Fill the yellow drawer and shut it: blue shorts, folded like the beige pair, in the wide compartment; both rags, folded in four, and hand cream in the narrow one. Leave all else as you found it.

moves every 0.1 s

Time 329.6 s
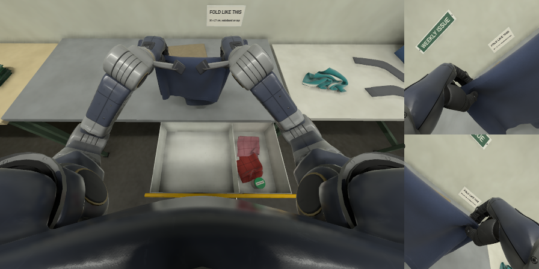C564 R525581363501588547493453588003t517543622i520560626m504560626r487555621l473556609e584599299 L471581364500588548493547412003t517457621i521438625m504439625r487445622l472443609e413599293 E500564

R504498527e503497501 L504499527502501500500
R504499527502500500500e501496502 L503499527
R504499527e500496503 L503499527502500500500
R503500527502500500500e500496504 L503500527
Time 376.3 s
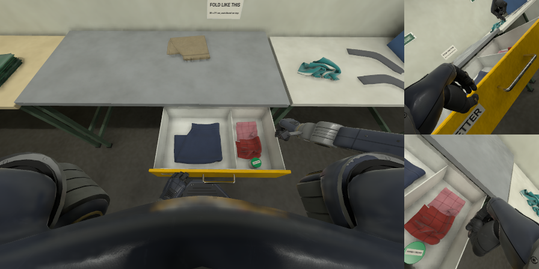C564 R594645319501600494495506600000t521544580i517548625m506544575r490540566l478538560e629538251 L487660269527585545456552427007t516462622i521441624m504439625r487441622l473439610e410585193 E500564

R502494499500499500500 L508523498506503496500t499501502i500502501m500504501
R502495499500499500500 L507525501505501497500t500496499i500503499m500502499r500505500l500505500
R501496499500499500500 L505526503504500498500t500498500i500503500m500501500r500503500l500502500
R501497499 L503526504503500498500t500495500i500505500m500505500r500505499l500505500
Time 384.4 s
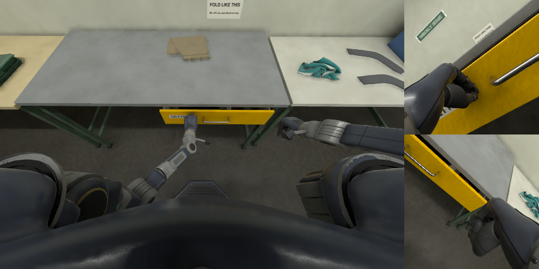C564 R596642319501600494492506599000t521544580i517548625m506544575r490540566l478538560e628533251 L493680365505571570496570429000t515458624i522449626m504451624r487449622l473447610e449629253 E500564

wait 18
Li500502499
hold
Lt500496498
Li499503499
L500499501
L500499503
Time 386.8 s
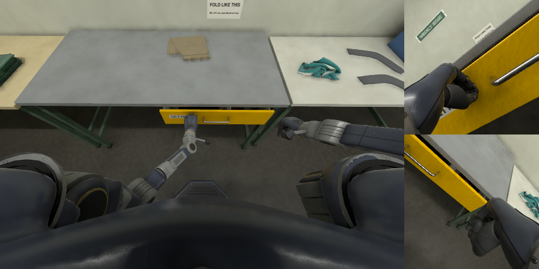C564 R596642319501600494492506599000t521544580i517548625m506544575r490540566l478538560e628533251 L493680366504571570496570429000t515458624i521448626m504452624r487449622l473447610e449629254 E500564

L499499504
L499499505
L500499506
L500499506
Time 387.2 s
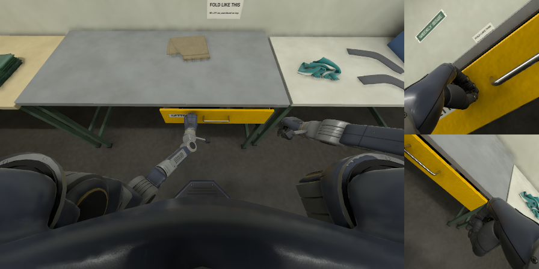C564 R596642319501600494492506599000t521544580i517548625m506544575r490540566l478538560e628533251 L493680367504571570496570429000t515458624i521449626m504452624r487449622l473447610e449629255 E500564

L500499505
L500499505
L499499505
L499499505
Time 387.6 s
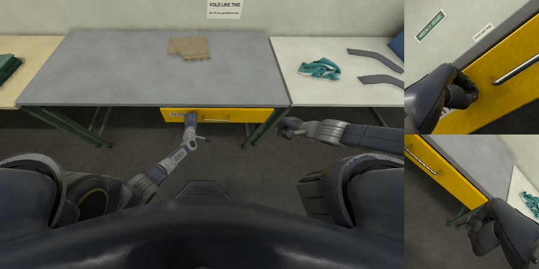C564 R596642319501600494492506599000t521544580i517548625m506544575r490540566l478538560e628533251 L493680369504571570496570429000t515458624i521449626m504452624r487449622l473447610e449628257 E500564

L500499505
L500499505
L500499504
L499499503
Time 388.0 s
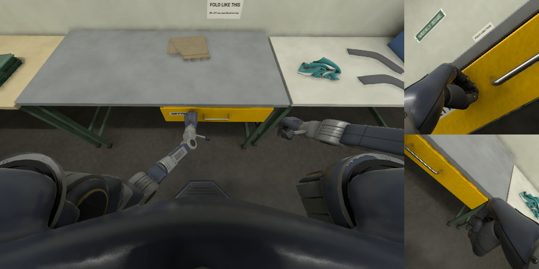C564 R596642319501600494492506599000t521544580i517548625m506544575r490540566l478538560e628533251 L493680371504571570496570429000t515458624i521449626m504452624r487449622l473447610e450628259 E500564

L499499503
L499499503
L500499503
L500499503
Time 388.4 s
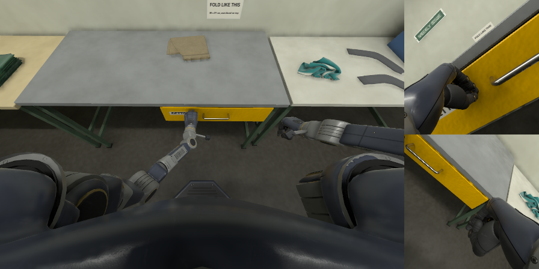C564 R596642319501600494492506599000t521544580i517548625m506544575r490540566l478538560e628533251 L493680372504571570496570429000t515458624i521449626m504452624r487449622l473447610e450628260 E500564

L499499503
L499499503
L499499503
L499499503
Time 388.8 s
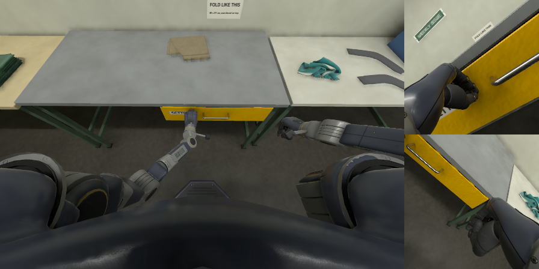C564 R596642319501600494492506599000t521544580i517548625m506544575r490540566l478538560e628533251 L493680373504571570496570429000t515458624i521449626m504452624r487449622l473447610e450628261 E500564

L499499503
L499499503
L499499503
L499499503
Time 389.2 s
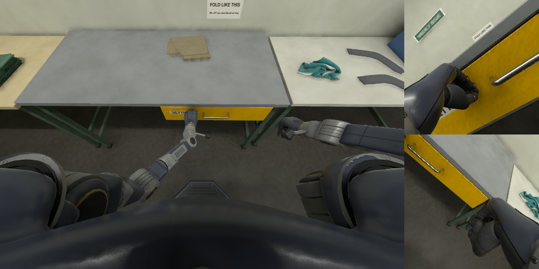C564 R596642319501600494492506599000t521544580i517548625m506544575r490540566l478538560e628533251 L493680374504571570496570429000t515458624i521449626m504452624r487449622l473447610e450628262 E500564

L499499503
L499499503
L499499503
L499499504
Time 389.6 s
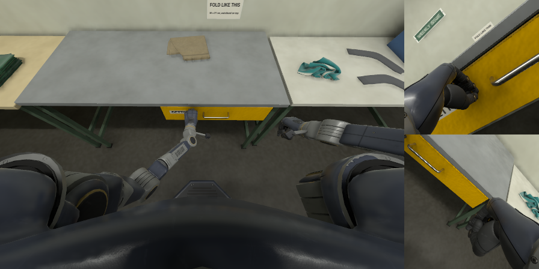C564 R596642319501600494492506599000t521544580i517548625m506544575r490540566l478538560e628533251 L493680375504571570496571429000t515459624i521449626m504453623r487449622l473447610e450628263 E500564

L499500505t501496498
L499500505
L499500500m499495502
hold
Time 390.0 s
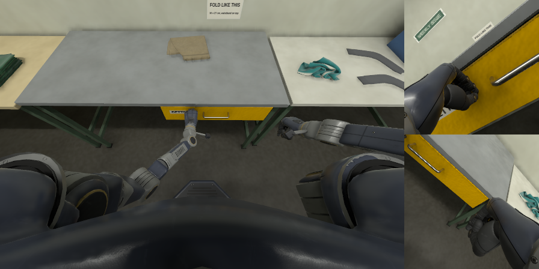C564 R596642319501600494492506599000t521544580i517548625m506544575r490540566l478538560e628533251 L493680374504571570496571429000t515459623i521449626m504453623r487450621l473447610e450628263 E500564

hold
hold
hold
Lm500496502
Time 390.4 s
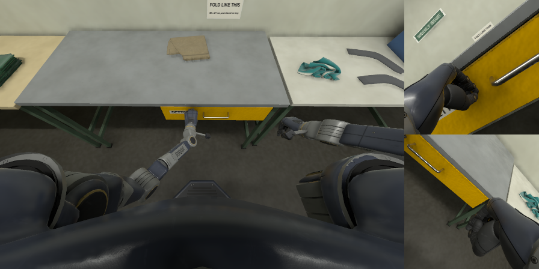C564 R596642319501600494492506599000t521544580i517548625m506544575r490540566l478538560e628533251 L493680374504571570496571429000t515459623i521449626m504453623r487449621l473447610e450628262 E500564

L499499499t500496499i500502499
L499499493t500499500i500499500m500494502r500498500l499498500
L498498487t500505500i500495500m500491502r500494500l500495500
L497498479500501500500t500508500i500493500m500492501r500493500l499493500
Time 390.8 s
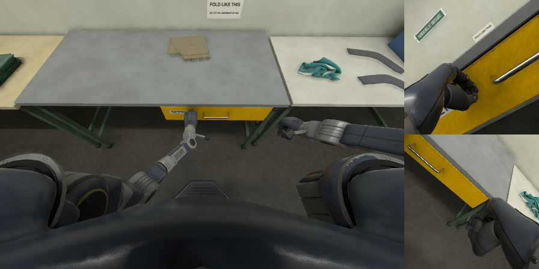C564 R596642318501600493492507599000t521544580i517548625m506544575r490540566l478538560e628533251 L493680370505571570496570429000t515461623i521446625m504446625r487446621l473444610e450628259 E500564

L496496474t500509500i500492500m500493500r500492500l500493500
L496495473499501500500t500505500m500496500
L495495475499501500500t500505501i500494500m500494500r500494500l500494500
L495495477498501500500m500496500
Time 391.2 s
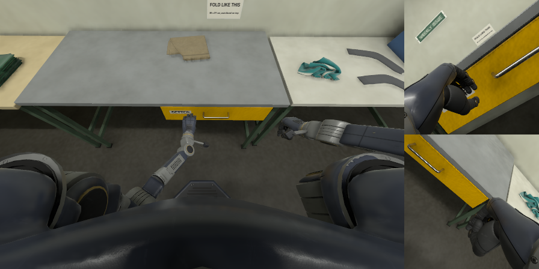C564 R596642319501600494492506599000t521544580i517548625m506544575r490540566l478538560e628533251 L491678359505572569494569428016t515469624i521438625m504438625r487438621l472436610e448629246 E500564

L494494478496501500500t500506500i500494500m500494500r500494500l500494500
L493492478496502500500t500504500i500496500
L491491478496502500500t500505500i500495500m500494500r500494500l500494500
L490491479496501500500i500496500
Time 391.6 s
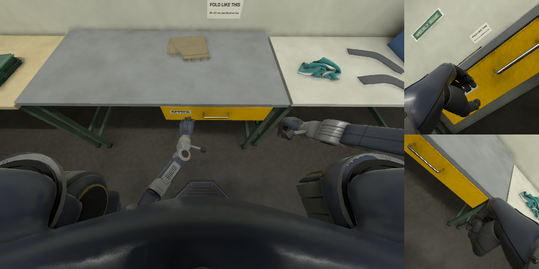C564 R596642319501600494492506599000t521544580i517548625m506544575r490540566l478538560e628533251 L488675350507576564492564424027t514474624i521432625m504432625r487431621l473429610e449628233 E500564

L489490480496501500500t501506500i500494500m500494500r500494500l500494500
L489488480495501501500m500495500
L488487480495501501500t500506500i500495500m500495500r500495500l500495500
L487487480496502500500t500505500i500495500m500495500r500495500l500495500
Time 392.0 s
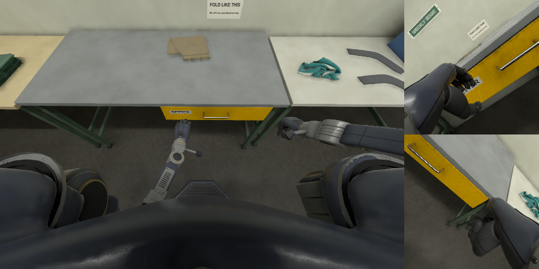C564 R596642319501600494492506599000t521544580i517548625m506544575r490540566l478538560e628533251 L483670341507581558490559420040t515480624i521426626m504426625r487425621l473423610e453624220 E500564

L486486481496502500500t500506500i500494500m500494500r500494500l500494500
L485484482496501500500t500505500i500495500m500495500r500495500l500495499
L487486485496501500500
L493493492e518492493
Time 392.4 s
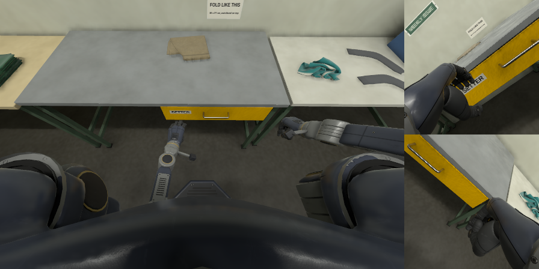C564 R596642319501600494492506599000t521544580i517548625m506544575r490540566l478538560e628533251 L478664334508584553489554416051t515486624i521420626m504420625r487420621l473418609e467618211 E500564

Ll500499500e495500498
Le489503499
L497498498t500503500i500497500m500497500r500497500l500498500e494501498
L492492493499500500500l500498500e502496494
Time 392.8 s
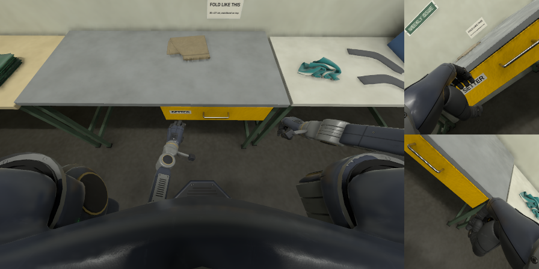C564 R596642319501600494492507599000t521544580i517548625m506544575r490540566l478538560e628533251 L478664334508584553488554417052t515487624i521419626m504419625r487419621l473417609e465618210 E500564

L489488488497500501500t500504500i500496500m500496500r500496500l500497500e509492491
L490490489497501501500e510493493
L492493493498501500500e508495496
L495496497e504498498
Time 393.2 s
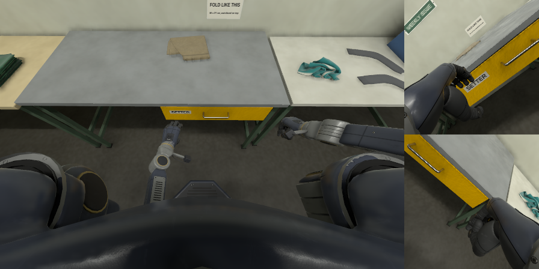C564 R596642319501600494492506599000t521544580i517548625m506544575r490540566l478538560e628533251 L473660330508586550487550415060t515490624i521416626m504416625r487415621l473414609e468615207 E500564

Le501499499
hold
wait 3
L498500499
hold
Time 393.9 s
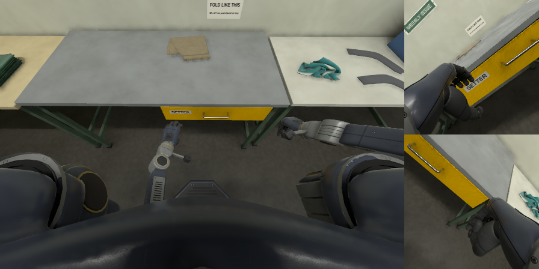C564 R596642319501600494492506599000t521544580i517548625m506544575r490540566l478538560e628533251 L473660330508586550487550415060t515490624i521416626m504416625r487415621l473414609e469615207 E500564

L498499500
hold
hold
hold
Rt500500504i499505501m500500501
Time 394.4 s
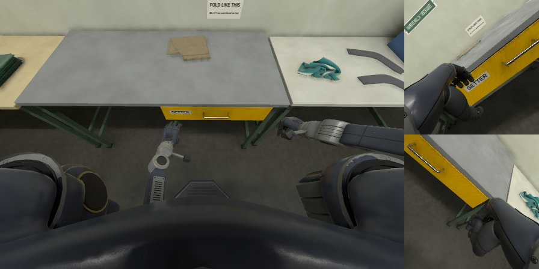C564 R596642319501600494492506599000t521544580i517548625m506544575r490540566l478538560e628533251 L473660330508586550487550415060t515490624i521416626m504416625r487415621l473414609e469615207 E500564

Rt499497521i499516504m499502515r500499508l501499502
Rt497477540i500537504m498514536r499501529l501499519
Rt495454538i503546500m498545546r498530551l498516542
Rt496452521m499558533r498558545l494551543
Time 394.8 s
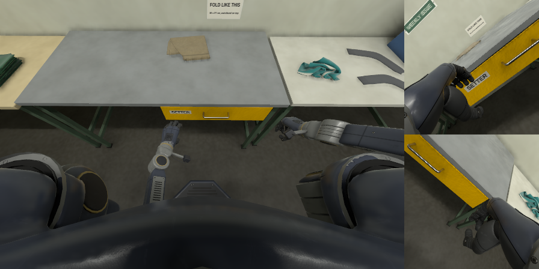C564 R596642319501600494492506599033t518523620i517583629m504559612r489543599l478538583e628533251 L473660330508586550487550415060t515490624i521416626m504416625r487415621l473414609e469615207 E500564

Rt498467504i504517497m500547513r498563523l494562522
Rt499484498i502512497m500520502r500532505l496548499
Rm500507499r500513498l500519494
Rt500497499r500506499l501506497
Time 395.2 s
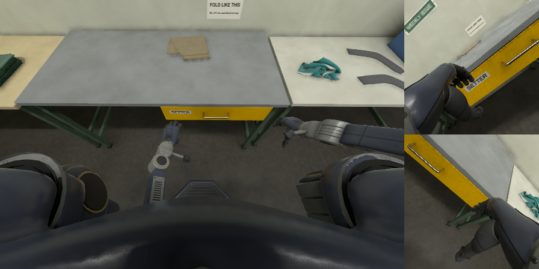C564 R596642319501600494492506599096t515489623i521603625m504604626r488601623l472601604e628533251 L473660330508586550487550415060t515490624i521416626m504416625r487415621l473414609e469615207 E500564

Rl500503498
Rm500501500l500502499
Rl499502499
hold
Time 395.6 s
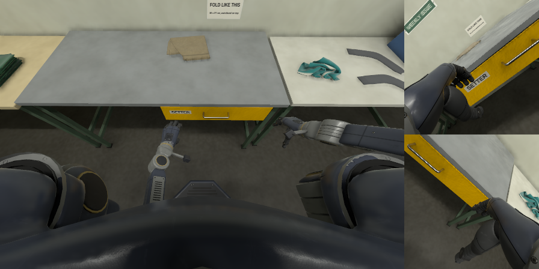C564 R596642319501600494492506599096t515488623i521604625m504606625r488607622l472604602e628533251 L473660330508586550487550415060t515490624i521416626m504416625r487415621l473414609e469615207 E500564

hold
hold
hold
hold
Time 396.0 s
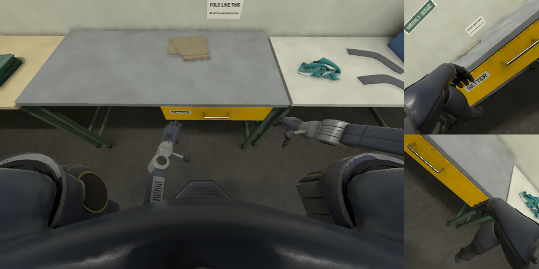C564 R596642319501600494492506599096t515488623i521604625m504606625r488607622l471604602e628533251 L473660330508586550487550415060t515490624i521416626m504416625r487415621l473414609e469615207 E500564

hold
hold
hold
hold
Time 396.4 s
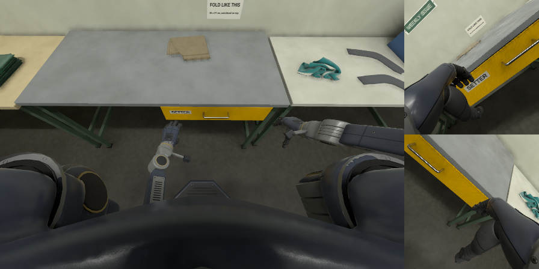C564 R596642319501600494492506599096t515488623i521604625m504606625r488607622l471604602e628533251 L473660330508586550487550415060t515490624i521416626m504416625r487415621l473414609e469615207 E500564

done
